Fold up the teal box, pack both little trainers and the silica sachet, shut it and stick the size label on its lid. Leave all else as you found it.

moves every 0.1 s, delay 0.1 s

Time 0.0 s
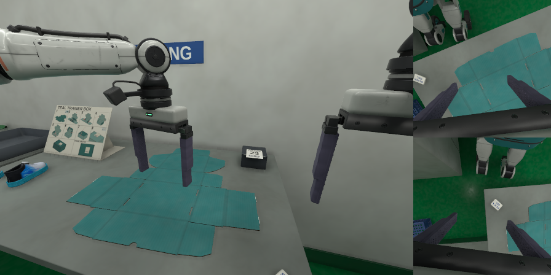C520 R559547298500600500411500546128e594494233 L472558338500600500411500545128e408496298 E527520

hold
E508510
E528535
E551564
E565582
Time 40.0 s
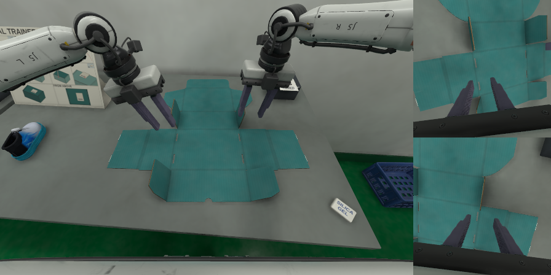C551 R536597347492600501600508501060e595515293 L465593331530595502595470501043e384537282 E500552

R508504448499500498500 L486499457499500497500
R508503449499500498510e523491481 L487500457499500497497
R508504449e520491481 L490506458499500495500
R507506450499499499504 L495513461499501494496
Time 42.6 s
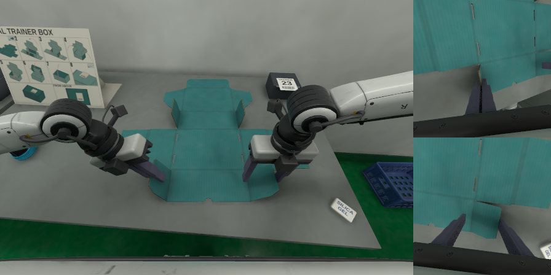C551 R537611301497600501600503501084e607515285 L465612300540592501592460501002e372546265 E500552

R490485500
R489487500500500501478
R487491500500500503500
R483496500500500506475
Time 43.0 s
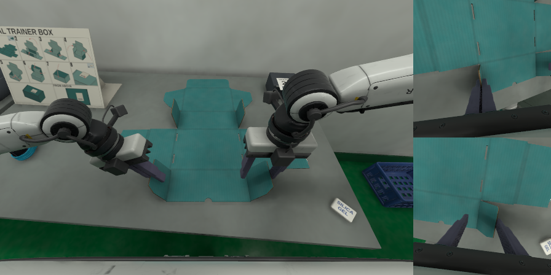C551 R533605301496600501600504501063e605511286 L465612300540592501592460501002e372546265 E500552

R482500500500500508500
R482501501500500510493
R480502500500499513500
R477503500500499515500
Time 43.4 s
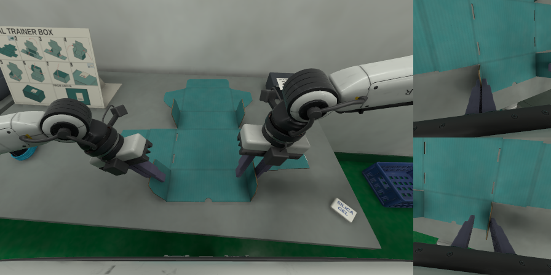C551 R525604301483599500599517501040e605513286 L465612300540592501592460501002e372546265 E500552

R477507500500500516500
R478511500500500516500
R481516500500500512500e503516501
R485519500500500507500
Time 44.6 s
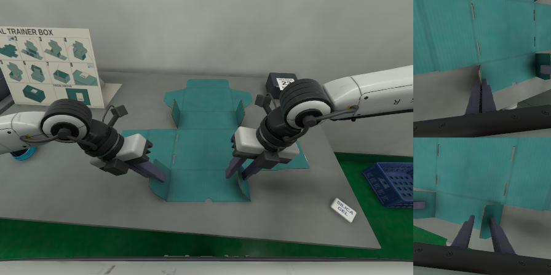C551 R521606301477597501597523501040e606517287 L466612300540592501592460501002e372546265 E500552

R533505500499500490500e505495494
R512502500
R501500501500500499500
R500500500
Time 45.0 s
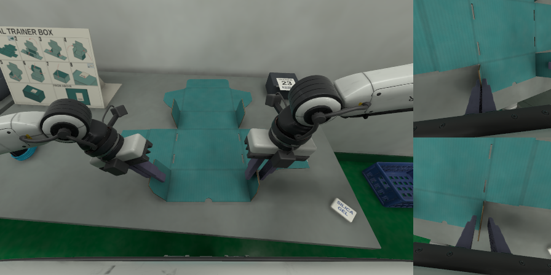C551 R532608301489599500599511501030e608514284 L466612300540592501592460501002e372546265 E500552

hold
hold
hold
R498508500500500500484
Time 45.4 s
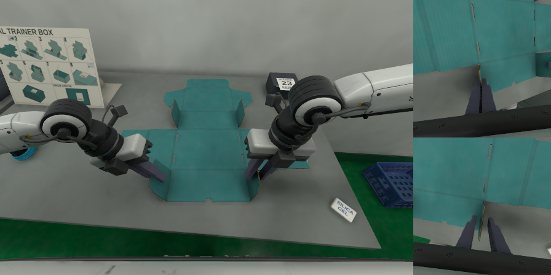C551 R532608301489599500599511501030e608514284 L465612300540592501592460501002e372546265 E500552

R497515500500500500470 L500500500500500500528
R498511500
hold
hold
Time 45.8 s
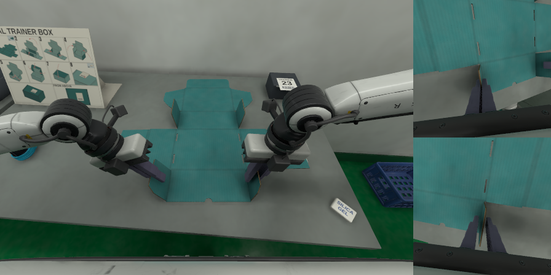C551 R531612301489599500599511501008e606515286 L466612300540592501592460501012e372546265 E500552

hold
hold
L501497500500500501506
R500500500 L504486500500500507500
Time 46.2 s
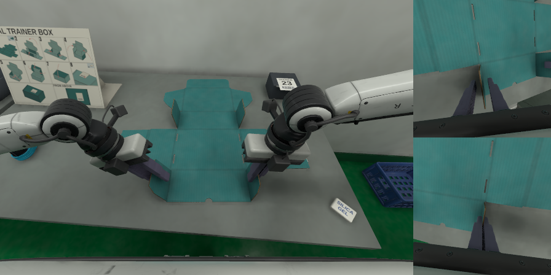C551 R531612301489599500599511501002e606515286 L465612300540592501592460501036e372546265 E500552

L508476499500500514504e523487536
L517481500500500513500e531486542
L524492500500500509500
L526499500500500502500
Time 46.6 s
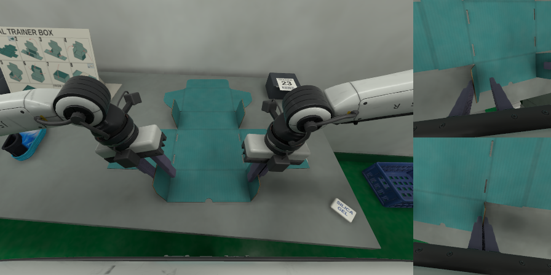C551 R531612301489599500599511501002e606516286 L472605300523597501597477501040e384542281 E500552

L527502500500500495500
L525506500500500489500
L523511500500500486500
L519516500500500488500
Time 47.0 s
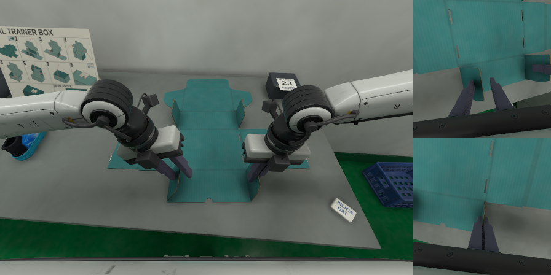C551 R531612301489599500599511501002e606516286 L482607300533594501594467501040e387545284 E500552

L515519500500500492500
L511519500
R500500500500500500528 L506515500500500500500
L496493503500500504500
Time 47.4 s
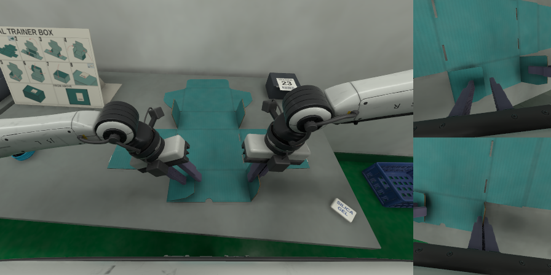C551 R531612301490599500599510501002e606516286 L488614300542591501591458501040e386552282 E500552

L486472508500500508512
L479469517500500510500
R500500502500500500514 L475478524500500511527
R500497512 L471488529500500511500
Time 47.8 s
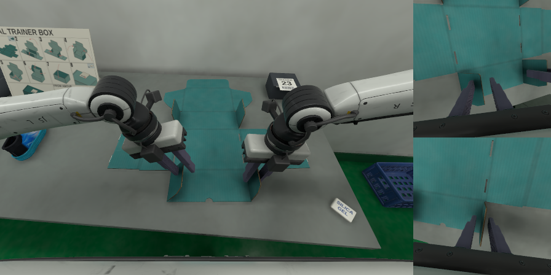C551 R531612301490599500599510501031e606516286 L480604307529596501596471501040e388544285 E500552

R501494524500500500503 L468496532500500510537e500487502
R501491537 L464501529500500509500e496490498
R503489544500500500516 L461503525500500507510e491493493
R517493539 L458506520500500506500e489498490
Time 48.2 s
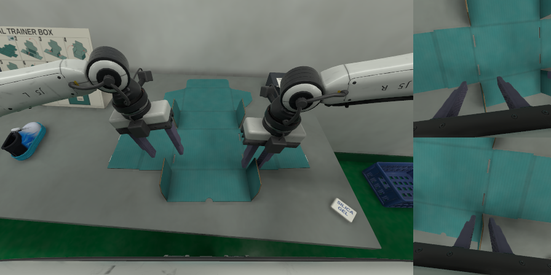C551 R532608313490599500599510501044e605515287 L467603318517599500599483501085e388540285 E500552

R532499529501500499520 L456508518500500505508e486500487
R543503522501500498500 L456508516500500504500
R548504519500500497520 L456507516501500504509
R549504517500500497500 L456508516501500505500
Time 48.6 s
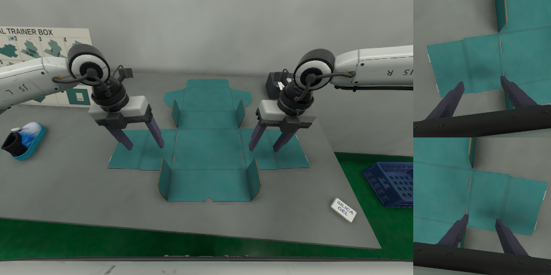C551 R546608326491600500600509501080e609517284 L447606326511599500599489501102e382540280 E500552

R549505517500500497520e515504486 L457509516500500505507
R548506517500500497500e511502489 L461512515500500504500
R543508516501500497500 L466515513500500503500
R527518510 L480521508
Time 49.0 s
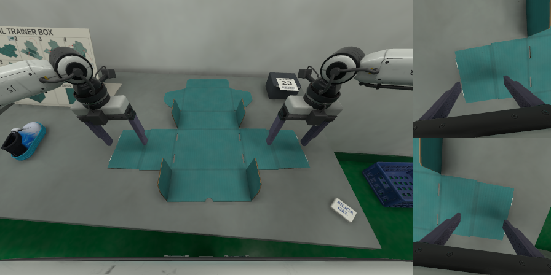C551 R567610333495600500600505501109e615520279 L430611332505600500600495500110e378540275 E500552

R511527504 L494524503
R502524501 L501520500
R499515500 L501513500
R499506500
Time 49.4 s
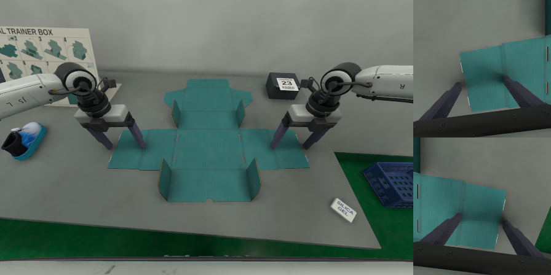C551 R572620335496600500600504501109e616524279 L426620334504600500600496500110e378543275 E500552

hold
L501501500
hold
L501501500500500500500
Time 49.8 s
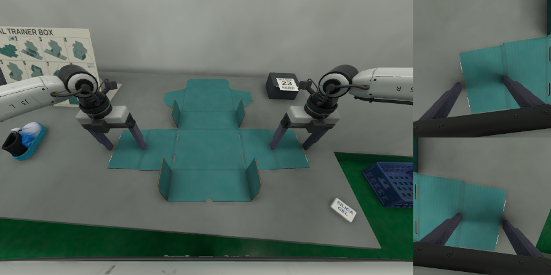C551 R572621335497600501600503501109e616524279 L426621334503600500600497501110e378544275 E500552

R497501501 L504501500
R494501501 L508501501
R492501501 L509500501
R492501501 L508500501
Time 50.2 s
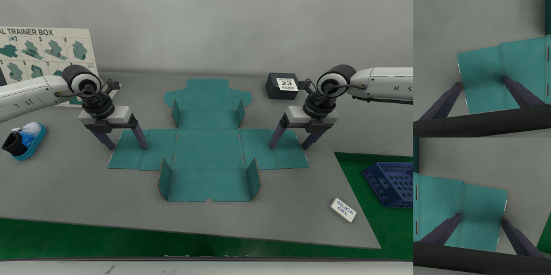C551 R571621336497600501600503501110e615524280 L428621334503600500600497500110e379544276 E500552

R494499501 L505498501
R496496500 L502495501
R497492500 L502492501
R496489500500500501500 L503489500
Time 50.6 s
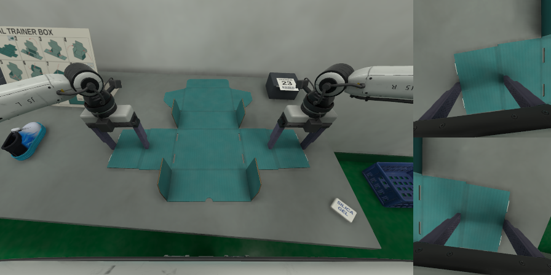C551 R570620336497600500600503501110e615524280 L429619334503600500600497501110e380544277 E500552

R495485500 L504486500
R494482500 L506483500
R491479500 L508479500
R488478500 L512477500
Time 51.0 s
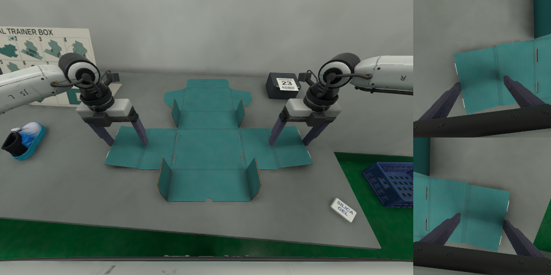C551 R569613336498600500600502501110e615522280 L430613334502600500600498501111e380542277 E500552

R484476500 L516476500
R480476500 L520477500e507488509
R474476500e490487506 L525477500
R471479500500500502460e488486508 L528479500500500499460
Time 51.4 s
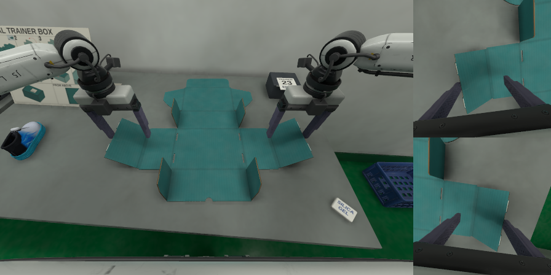C551 R563602336498600500600502501110e613517280 L436602334502600500600498501111e382537280 E500552

R478489500500500501460e490490507 L521490500500500499460e510498510
R488501500500499500460 L510501500500500500460
R497509500500499500500 L502509500500500500460
R502516499500500500460 L497515501500501500460
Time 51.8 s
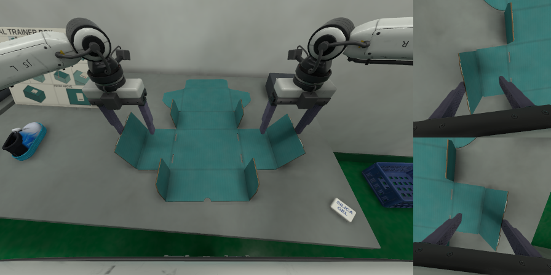C551 R557599336500600501600500501093e608514284 L443599334500600500600500501076e386535284 E500552

R505524499500500500460 L494523500500500500460
R503533499500500501460 L494532500500500500465
R502538501500500501471 L497538501
R497538500500500501474 L503538500500500499490
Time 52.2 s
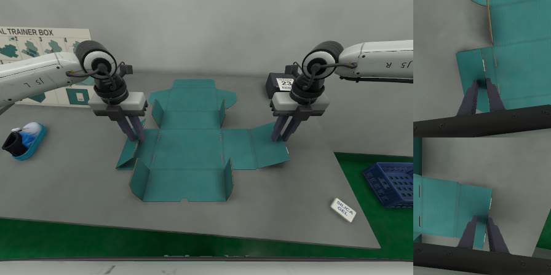C551 R560613336501600501600499501016e609520286 L440612335498600501600502501024e386540284 E500552

R495525500 L503529499500500498476
L500513500
hold
R501500500
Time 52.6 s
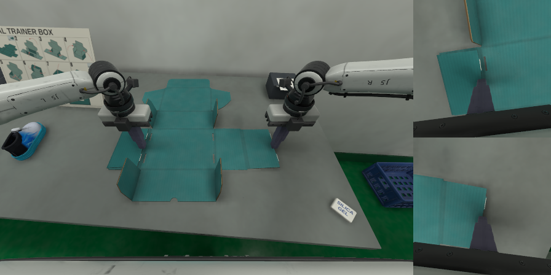C551 R559619336500600501600500501000e608523287 L441619334499600501600501501000e386543284 E500552

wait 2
R500500500
hold
R500499500 L499499500
R500492500 L492494501
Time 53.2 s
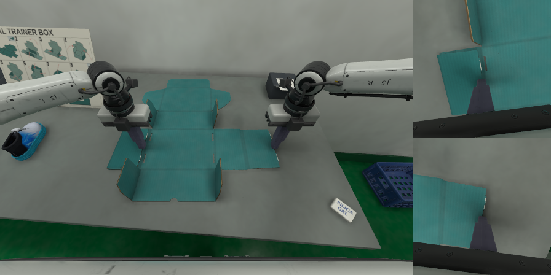C551 R559619336500600501600500501000e608523286 L441619334500600501600500501000e386544283 E500552

R501486500500500500516 L485487502
R504486500 L481475501
R508489500500499501540 L478464501
R513494500500499502540 L471460500
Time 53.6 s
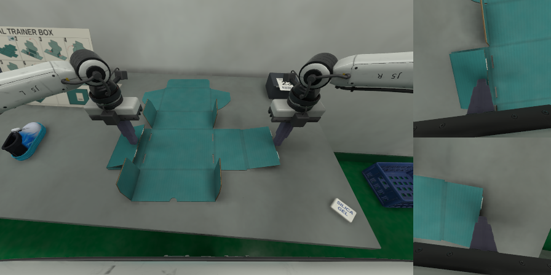C551 R560614336500600501600500501000e609521285 L434611335500600501600500501000e383541280 E500552

R516497500499500501540e509498491 L464464500
R517499500499501501540e508497491 L459473500
R518499500500500501540e509501491 L460480500499500500540
R519499500500500501540e510503490 L475481500499500500540
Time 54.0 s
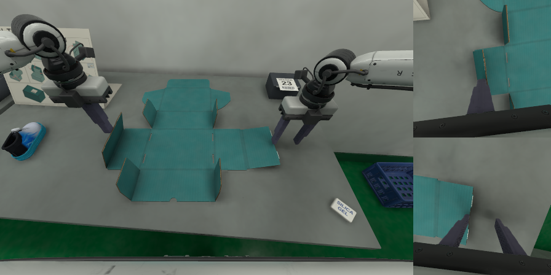C551 R568612335497600500600503501086e614520280 L416595334500600500600500501000e375535271 E500552

R517499500500500501524 L494480500500500500540
R511500500 L501487500500500501540
L501495501500500501540
L500501501500500500525
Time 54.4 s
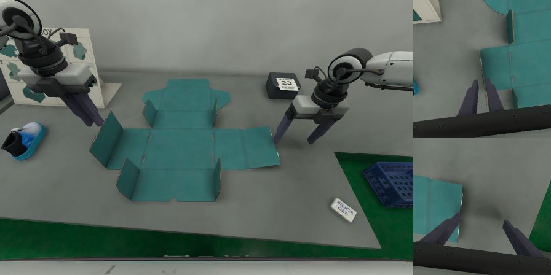C551 R573612336496600500600504501110e617521278 L414589334500600500600500501030e375533271 E500552

L500501500
hold
hold
hold
L502521501500500500493
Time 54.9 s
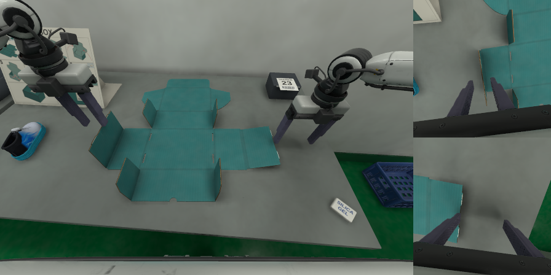C551 R573612336497600500600503501110e617521278 L414590334500600500600500501044e375533271 E500552

L504542501500500500482
L503551500e500512500
L501549500500500500470e500513499
L500542500e501514500
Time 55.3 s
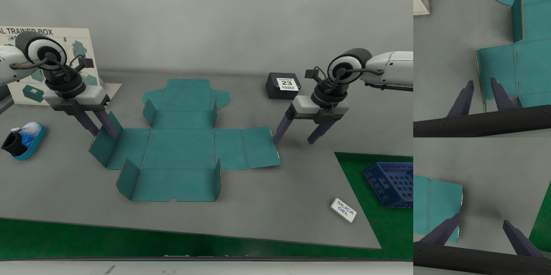C551 R573612336497600500600503501110e617521278 L415607335500600500600500501033e375537271 E500552

L500534500e501511500
L500519500
hold
hold
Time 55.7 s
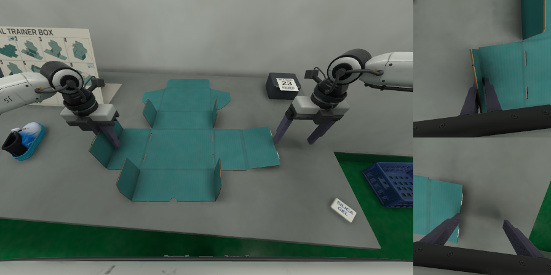C551 R573612336497600500600503501110e617521278 L415619335500600500600500501014e376542272 E500552

L500499500500500500486
hold
L500500500
hold
L502500500
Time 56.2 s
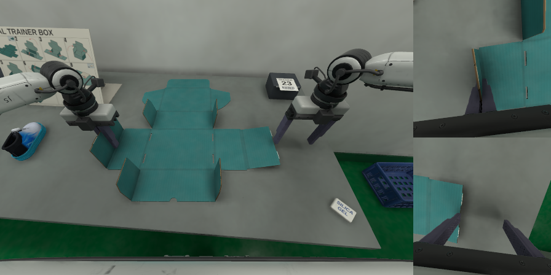C551 R573612336497600500600503501110e617521278 L415619335500600500600500500002e376542272 E500552

L512500500
L524500499
L529500499
L530500500
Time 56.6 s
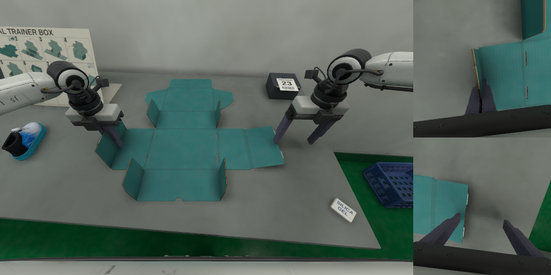C551 R573612336497600500600503501110e617521278 L420619335500600500600500501002e377542274 E500552

L529500500
L529500499
L529500499
R500502500 L527500499
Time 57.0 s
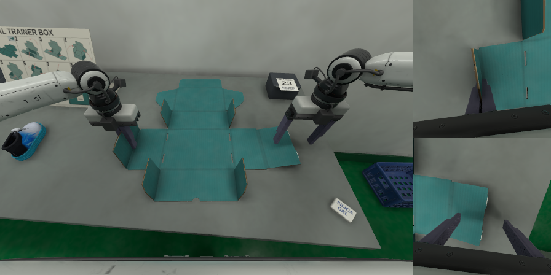C551 R573612336497600500600503501110e617521278 L435619334500600500600500501002e384544281 E500552

R500512500 L517500500
R499523500 L506500500
R499521500
R500513500
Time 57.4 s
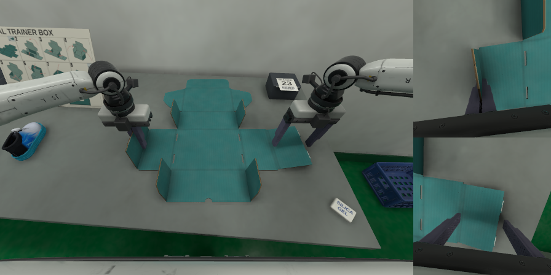C551 R573617336497600500600503501110e616523279 L441619334500600500600500501002e386544283 E500552

R500506500
hold
hold
R494499500
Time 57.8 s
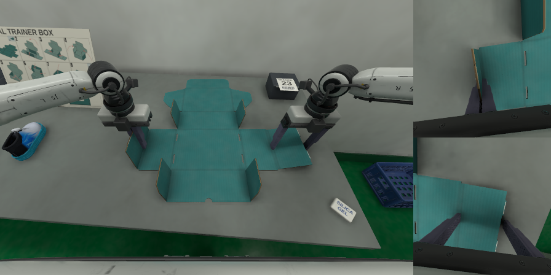C551 R573621336497600500600503501110e616525280 L441619334500600500600500501002e386544283 E500552

R489497500
R491493500
R496489500
R498486500
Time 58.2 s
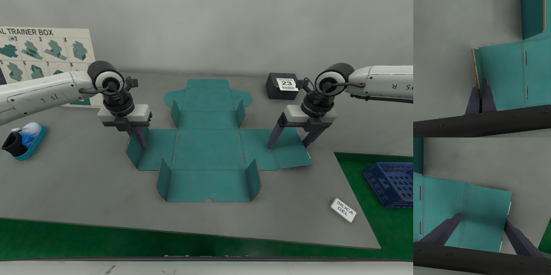C551 R569619335497600500600503501110e615523280 L441619334500600500600500501002e386544283 E500552

R497483500
R494480500
R491478500
R487477500
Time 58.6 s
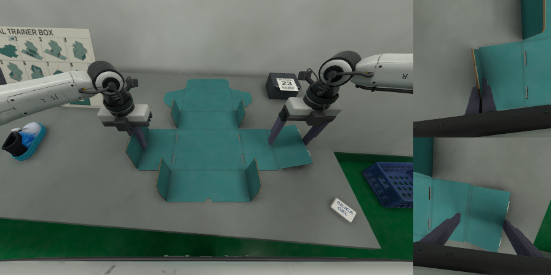C551 R568612335497600500600503501110e615521280 L441619334500600500600500501002e386544283 E500552

R484477500e493487503
R478477500e489485506
R475480500500500500460
R481489500500500500460
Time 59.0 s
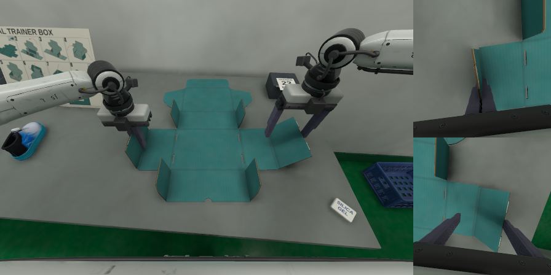C551 R561602336497600500600503501110e612515281 L440619334500600500600500501002e386544283 E500552

R491500500500500499460
R500508500500500498500
R505514500500500498460
R506524500500500500460
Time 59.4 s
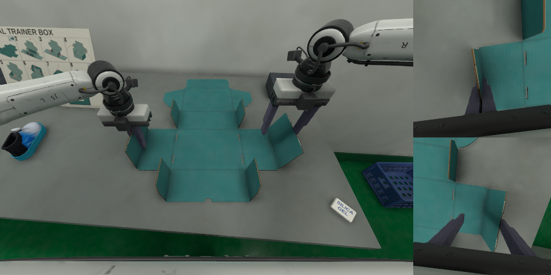C551 R557600335500600500600500501080e608514284 L440619334500600500600500501002e386544283 E500552

R506533500500500501460
R504539500500500500472
R501537500
R500523500
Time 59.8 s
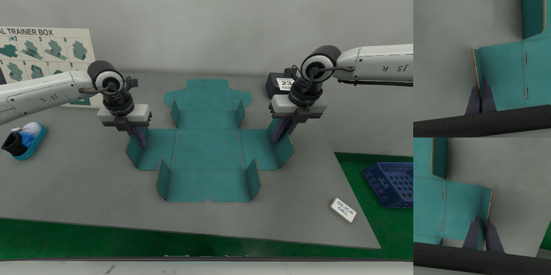C551 R559613335500600500600500501014e609520285 L440619334500600500600500501002e386544283 E500552

hold
hold
R500500500500499500486
hold
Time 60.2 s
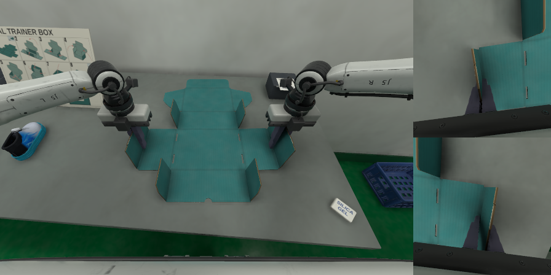C551 R559619335500600500600500501014e608522286 L440619334500600500600500501002e386544283 E500552

hold
hold
R500489500 L501489500
R498476500 L504476499
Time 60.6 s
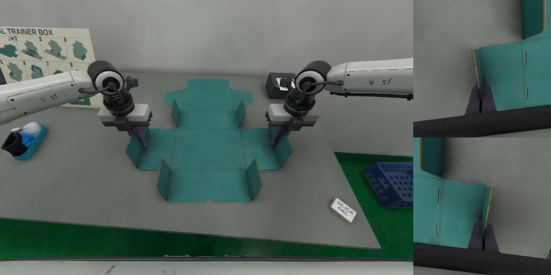C551 R559618335499600500600501501002e608522286 L441618334500600500600500501002e386544283 E500552

R491466500e496483499 L511466499
R483462500e492480501 L519462500
R472462500e486480505 L529462500500500499500
R463465500 L537465500
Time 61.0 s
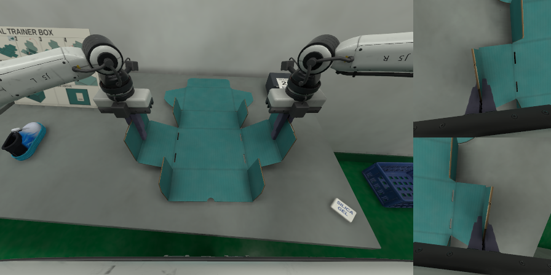C551 R554604335501600500600499501002e607516286 L446604334499600500600501501002e388539286 E500552

R456473500 L544472500
R452481500 L548480501e532488520
R450491500 L550492501e534493519
R456498500500500501540 L544501501500500499540e531497515
